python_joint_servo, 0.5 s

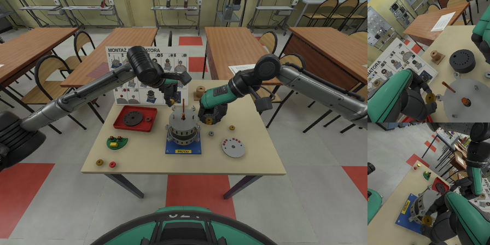R joints 61 55 -59 118 92 -68 -28, 395 -89 1011, 1 0 -100, 13 99 0, 10, tips 16 29 124, 15 63 125, 7 45 63, -10 43 56, -22 42 51. L joints 64 37 -62 111 45 -80 45, 496 46 1010, -1 0 -100, -94 34 1, 9, tips 15 -29 124, 15 -62 125, 6 -45 63, -10 -43 56, -22 -41 51. Torso joints 315. Base. Head 0 48. Camera 104 -1 1365, 63 0 -78, 0 -100 0
right.servo_j([1.063, 0.964, -1.026, 2.064, 1.603, -1.188, -0.483])
right.gripper.move(0.010)
right.move_thumb(0.016, 0.029, 0.124)
right.move_index(0.015, 0.063, 0.125)
right.move_middle(0.007, 0.045, 0.063)
right.move_ring(-0.010, 0.043, 0.056)
right.move_little(-0.022, 0.042, 0.051)
left.servo_j([1.114, 0.647, -1.089, 1.946, 0.789, -1.393, 0.788])
left.gripper.move(0.009)
left.move_thumb(0.015, -0.029, 0.124)
left.move_index(0.015, -0.062, 0.125)
left.move_middle(0.006, -0.045, 0.063)
left.move_ring(-0.010, -0.043, 0.056)
left.move_little(-0.022, -0.041, 0.051)
torso.move(0.315)
base.move(0.000, 0.000, 0.000)
head.move(-0.002, 0.837)

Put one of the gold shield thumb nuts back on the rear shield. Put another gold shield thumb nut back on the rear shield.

right.servo_j([1.088, 0.847, -1.060, 1.993, 1.610, -1.228, -0.556])
right.gripper.move(0.000)
right.move_thumb(0.016, 0.036, 0.123)
right.move_index(0.016, 0.056, 0.124)
right.move_little(-0.021, 0.042, 0.051)
left.servo_j([1.115, 0.615, -1.101, 1.921, 0.763, -1.396, 0.809])
left.gripper.move(0.000)
left.move_thumb(0.017, -0.046, 0.119)
left.move_index(0.018, -0.047, 0.120)
left.move_ring(-0.011, -0.043, 0.055)
left.move_little(-0.021, -0.040, 0.051)
torso.move(0.316)
